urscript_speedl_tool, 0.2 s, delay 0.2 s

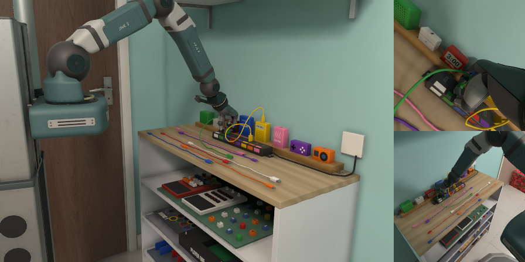R 131 344 1356, -1 100 5, 81 -3 59, 4, tips 18 33 107, 19 59 108, 7 45 63. Base. Camera 376, 0 24 97, 100 -1 0

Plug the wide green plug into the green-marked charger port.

speedl(in_tool([0.000, 0.000, 0.000, 0.00, 0.00, 0.00]), a=5)
rq_move(255)
set_thumb([0.000, 0.000, 0.000])
set_index([0.000, 0.000, 0.000])
set_middle([0.000, 0.000, 0.000])
set_base([0.000, 0.000, 0.00])
